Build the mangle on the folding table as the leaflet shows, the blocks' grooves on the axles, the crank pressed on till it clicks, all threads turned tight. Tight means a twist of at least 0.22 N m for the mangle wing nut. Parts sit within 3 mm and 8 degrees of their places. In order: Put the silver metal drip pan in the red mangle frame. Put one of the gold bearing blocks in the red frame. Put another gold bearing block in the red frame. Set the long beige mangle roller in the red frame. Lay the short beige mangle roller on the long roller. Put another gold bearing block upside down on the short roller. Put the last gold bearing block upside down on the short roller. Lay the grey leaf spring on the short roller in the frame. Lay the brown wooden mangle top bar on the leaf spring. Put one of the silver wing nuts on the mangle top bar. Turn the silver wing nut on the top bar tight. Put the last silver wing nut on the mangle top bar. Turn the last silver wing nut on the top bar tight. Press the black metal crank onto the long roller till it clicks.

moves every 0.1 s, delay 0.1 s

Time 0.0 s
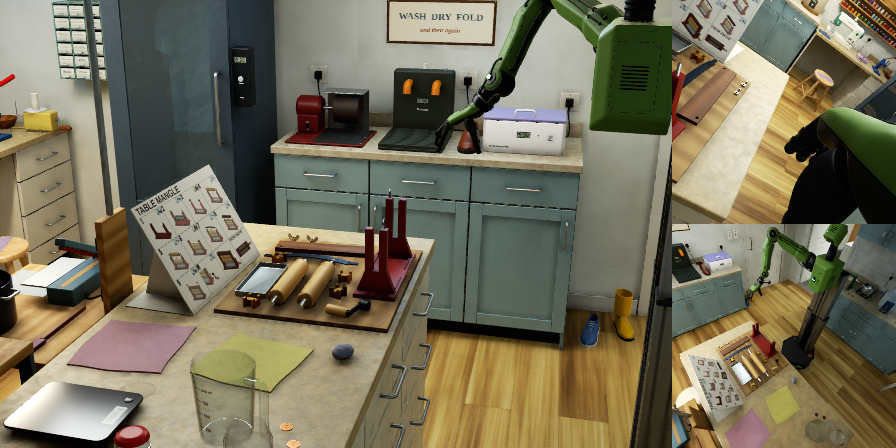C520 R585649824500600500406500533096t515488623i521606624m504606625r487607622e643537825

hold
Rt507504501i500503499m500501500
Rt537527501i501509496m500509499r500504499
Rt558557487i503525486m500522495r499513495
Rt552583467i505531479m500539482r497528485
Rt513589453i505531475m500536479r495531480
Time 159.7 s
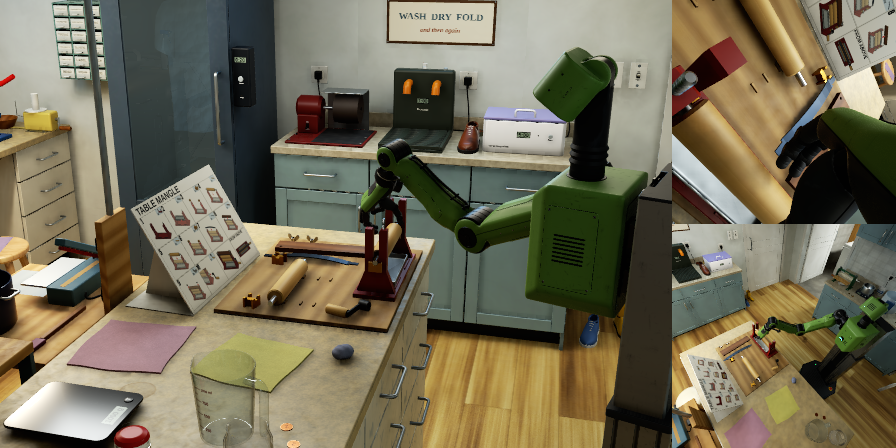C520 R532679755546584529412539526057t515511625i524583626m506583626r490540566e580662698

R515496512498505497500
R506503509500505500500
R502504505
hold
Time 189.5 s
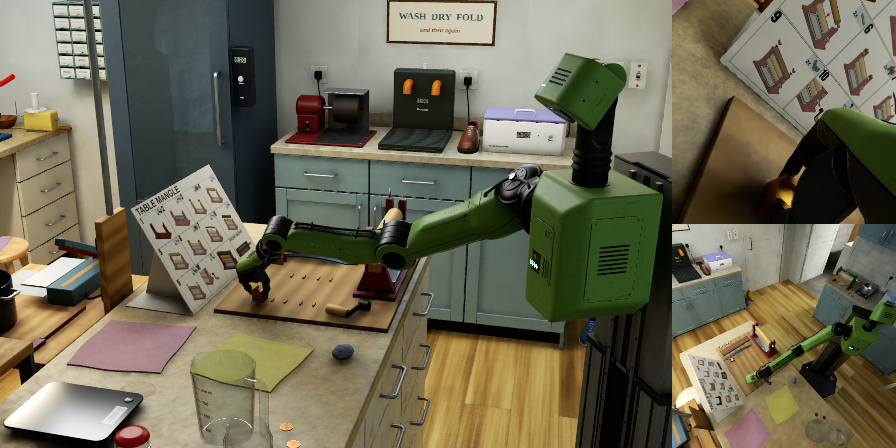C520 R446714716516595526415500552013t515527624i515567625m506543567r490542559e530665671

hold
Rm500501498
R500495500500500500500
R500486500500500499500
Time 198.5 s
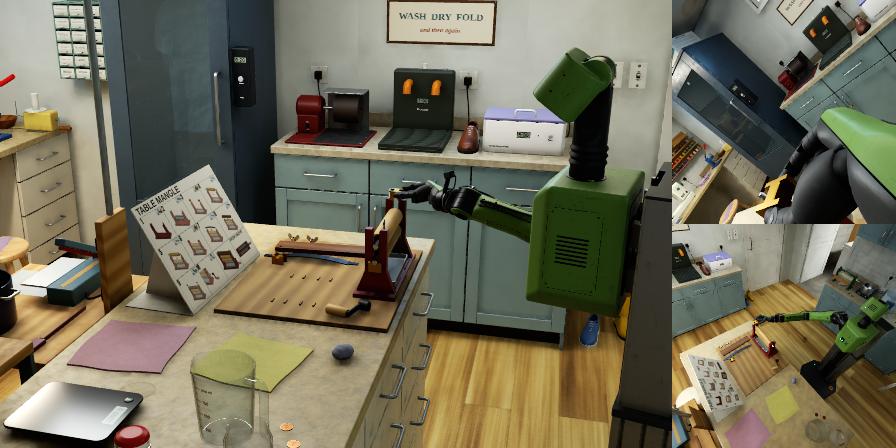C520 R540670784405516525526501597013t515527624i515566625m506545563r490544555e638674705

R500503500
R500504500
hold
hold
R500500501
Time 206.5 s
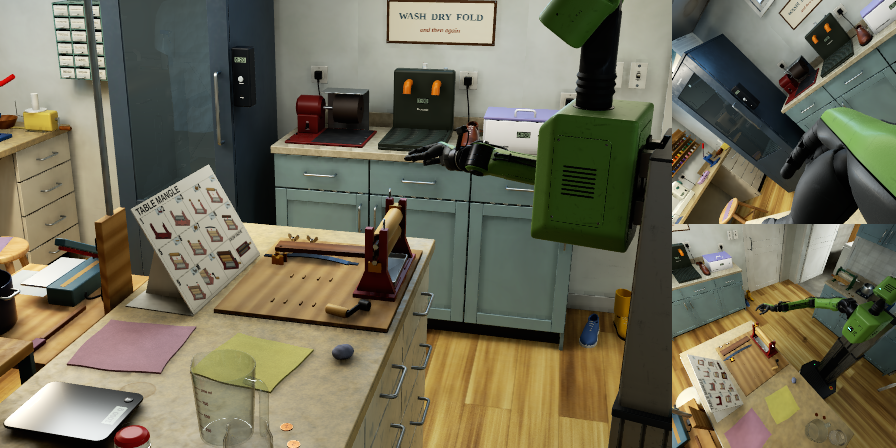C520 R547641782405520524525504597026t514518624i515575625m506543574r490540566e647634706

R500476500e500477500
R500478500e500478500
R500483499e499481498
R500490500e499488499
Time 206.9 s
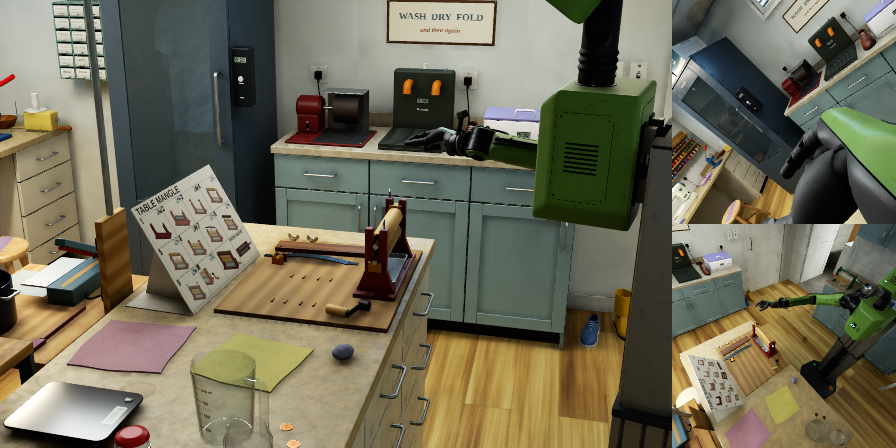C520 R547631782405520524525504597026t514518624i515575625m506543574r490540566e647625706

R500496500e500495499
hold
hold
R493495492502497500500
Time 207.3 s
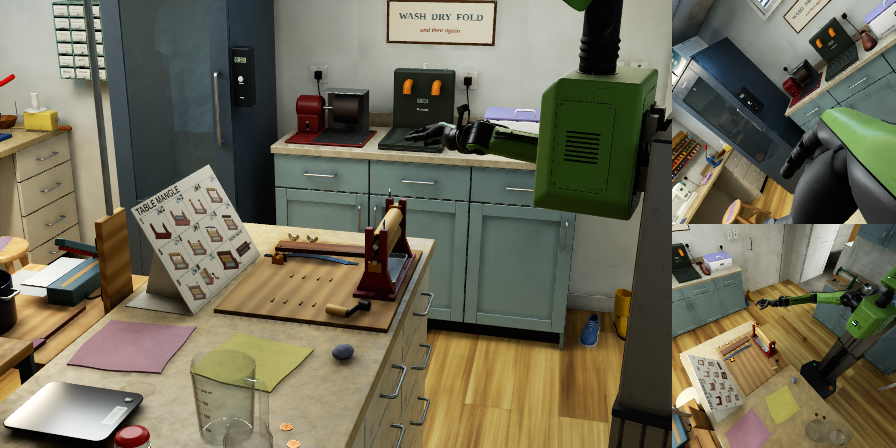C520 R547630782405520524525504597026t514518624i515575625m506543574r490540566e647624706

R485490483505493500500
R477485474508490499500
R473481469511489499500
R472478466513488500500
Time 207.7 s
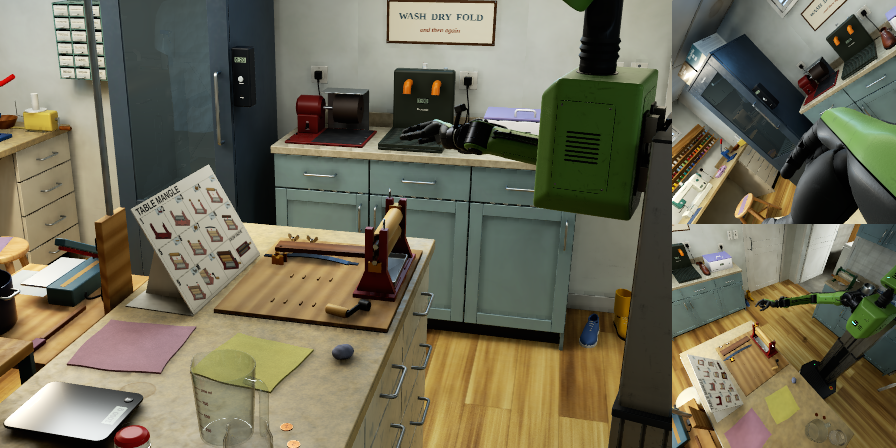C520 R540625774403519516515495599026t514518624i515575625m506543574r490540566e644626705

R474477464514487501500
R477476463514488501500
R479475462514489502500
R481473463515490502500
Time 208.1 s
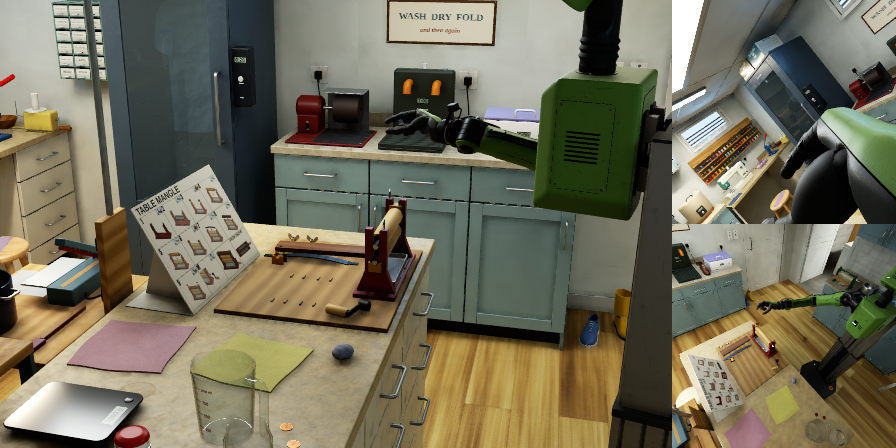C520 R529615759401517502498476597026t514518624i515575625m506543574r490540566e641630703

R483473463516490503500
R485473463516491504500
R487473463516492504500
R490472463516493505500
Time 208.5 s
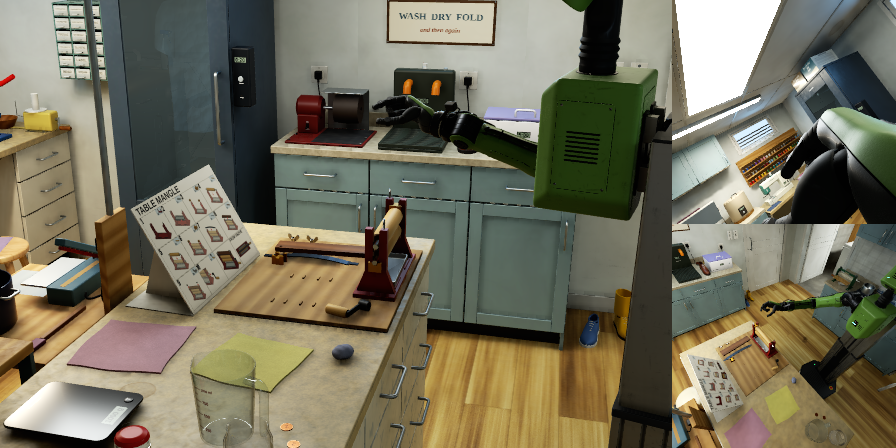C520 R522604743401513493487454588026t514518624i515575625m506543574r490540566e637634701

R492472463516493505500
R494471464516494506500
R496471464517495507500
R498471465517495507500
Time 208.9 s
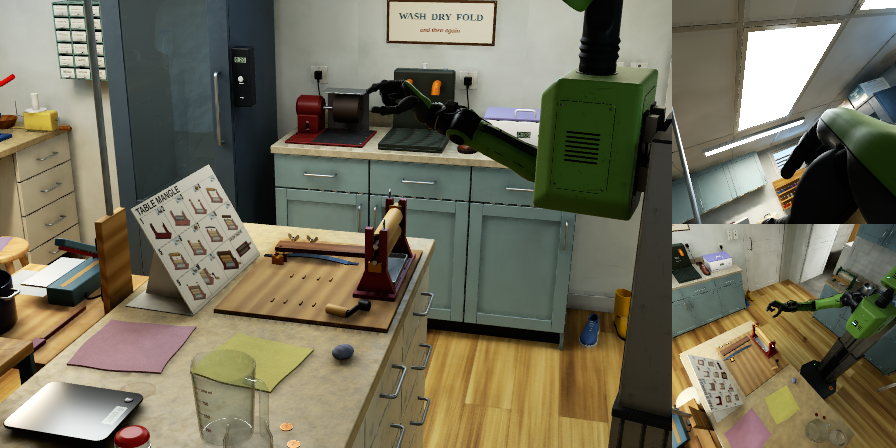C520 R518592727401508487485433573026t514518624i515575625m506543574r490540566e633637699

R501472465516496507500
R503472466516497508500
R504472466516498509500
R505473467516499509500
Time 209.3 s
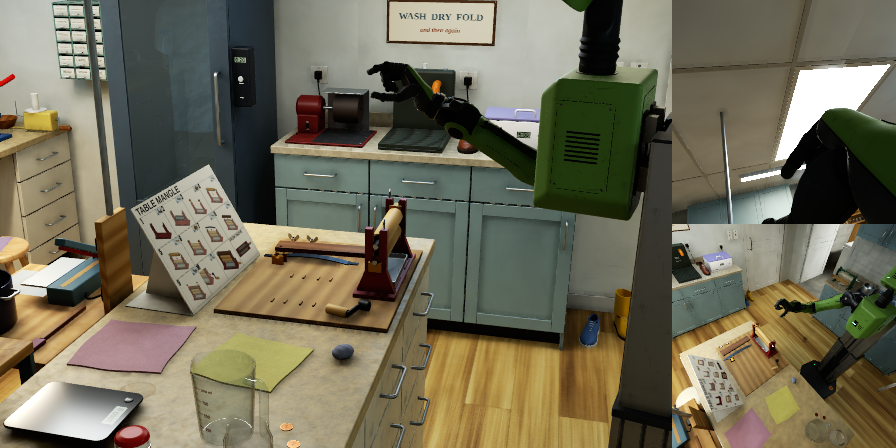C520 R519579713401501483490416554026t514518624i515575625m506543574r490540566e629639697

R507474468515499509500
R508477472513499509500
R508480476511500508500
R507484482509500507500
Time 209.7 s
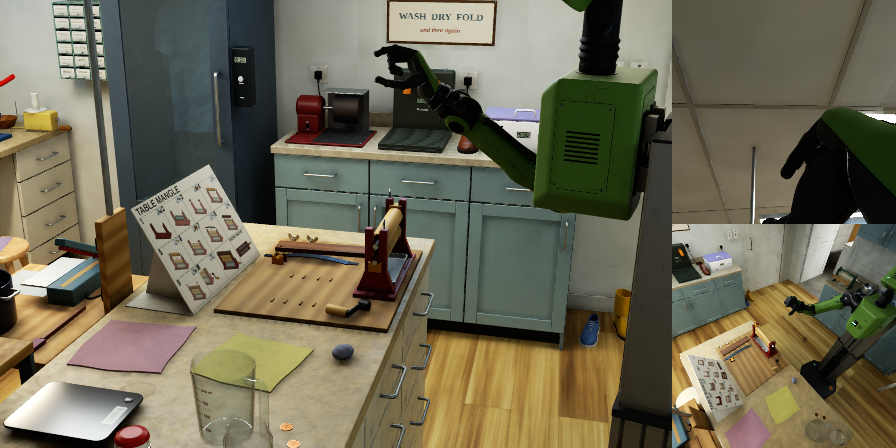C520 R522569700402492482501406535026t514518624i515575625m506543574r490540566e625641695

R506489487507500505500
R503495493
hold
hold
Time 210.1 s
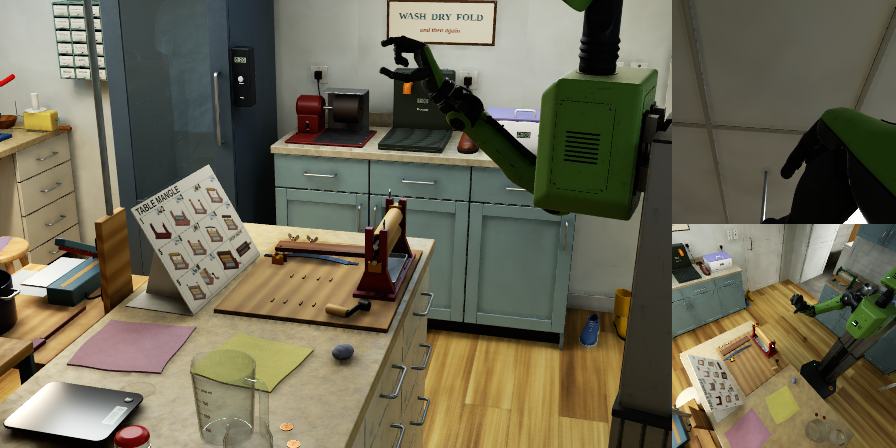C520 R524565695402488482507404528026t514518624i515575625m506543574r490540566e624641694

hold
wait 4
B500500497
B500500491
B500500482
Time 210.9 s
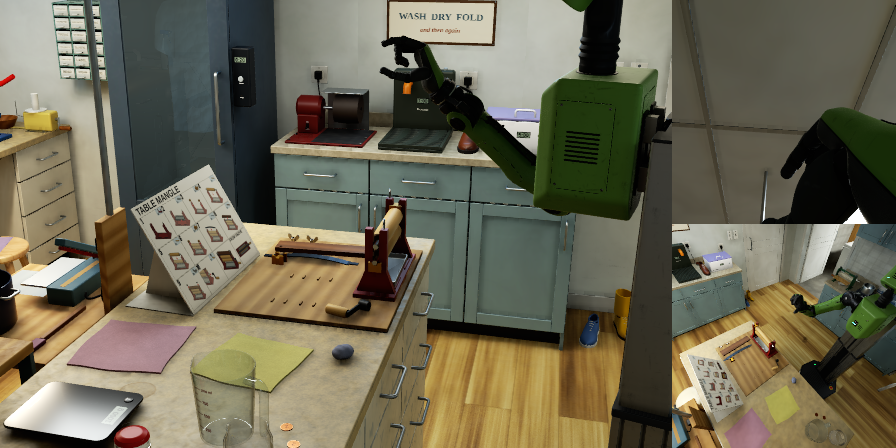C520 R525565696402488483507404528026t514518624i515575625m506543574r490540566e625641694

B500500473
B500500464
B500500455
R500499500 B500500447
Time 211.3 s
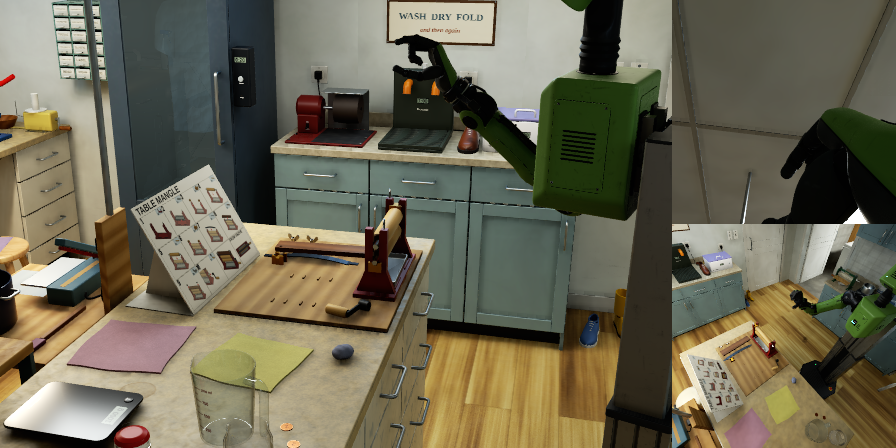C520 R535565705401488492509404527026t514518624i515575625m506543574r490540566e635641693

B500500440
B500500434
R500500500 B500500429
B500500424
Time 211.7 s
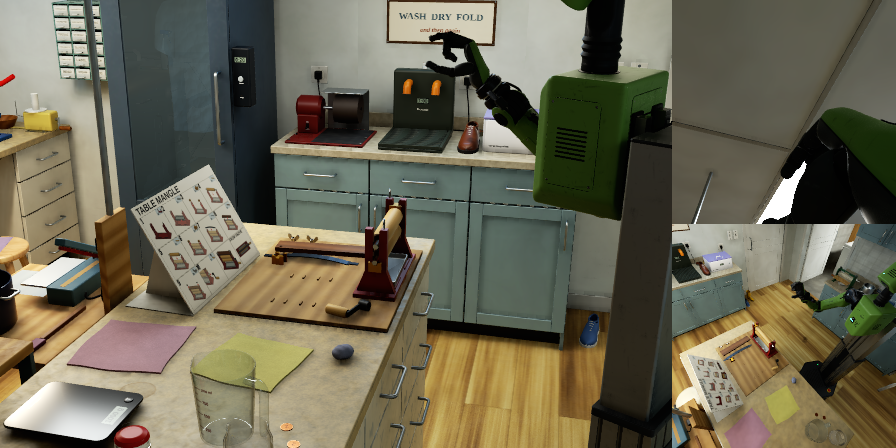C520 R558565719401488511514404525026t514518624i515575625m506543574r490540566e653641689

B500500420
B500500418
B500500416
B500500415
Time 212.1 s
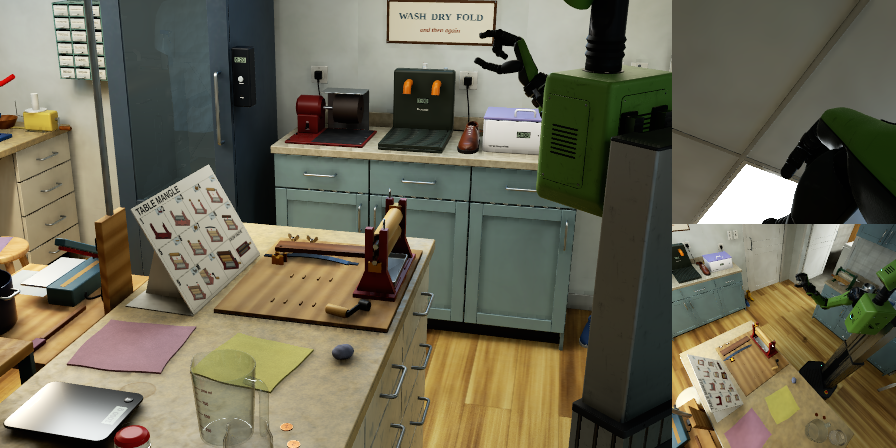C520 R590565730407488534520404520026t514518624i515575625m506543574r490540566e675641678

B500500416
B500500418
B500500421
B500500425
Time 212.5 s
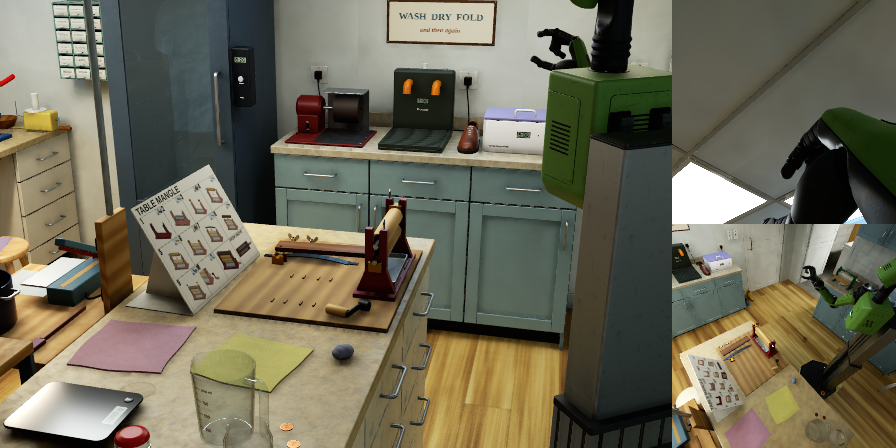C520 R624565733418488556524404515026t514518624i515575625m506543574r490540566e694641662

B500500430
B500500435
B500500442
B500500449
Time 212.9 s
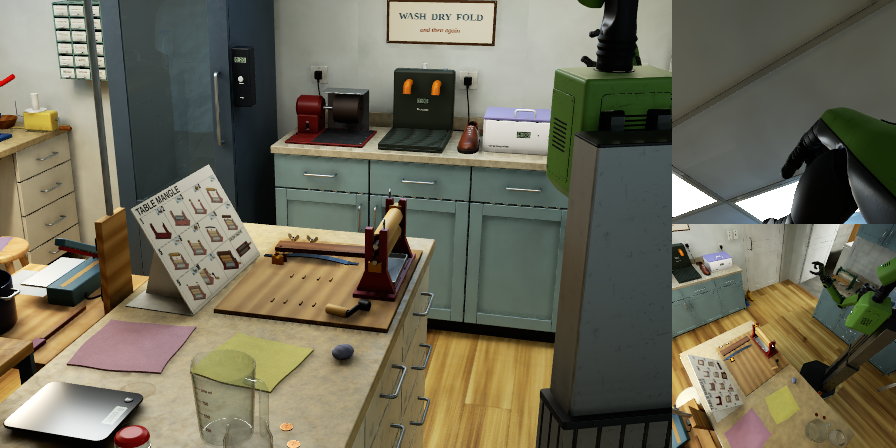C520 R651565729430488571527404510026t514518624i515575625m506543574r490540566e706641646

B500500457
B500500466
B500500475
B500500485
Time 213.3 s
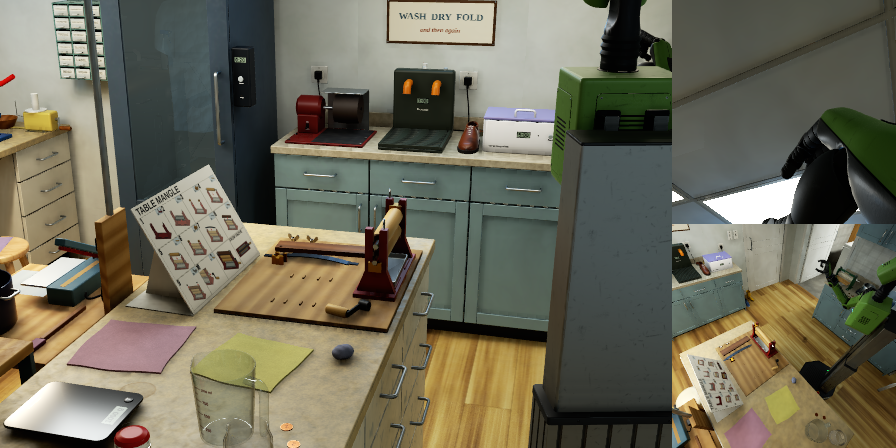C520 R665565725438488578528404507026t514518624i515575625m506543574r490540566e711641636

R499500500
B505500499
B514500500
B524500500
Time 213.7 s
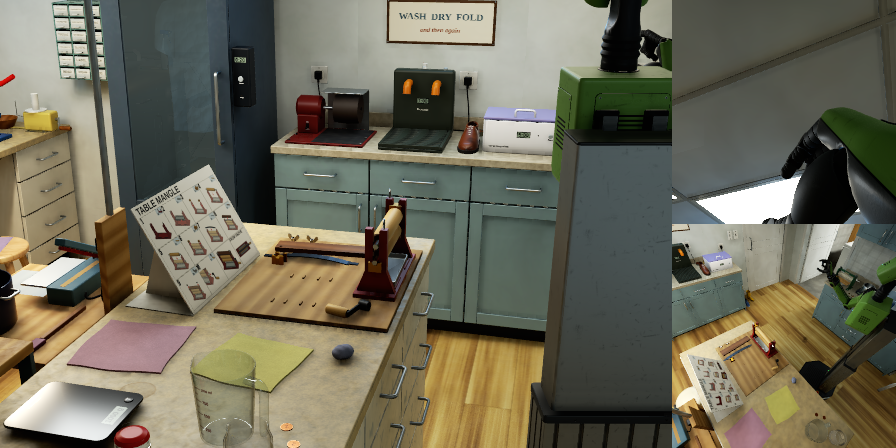C520 R667564725439488578528404507026t514518624i515575625m506543574r490540566e712641637

B533500501
B542500501
B550500500
B556500500
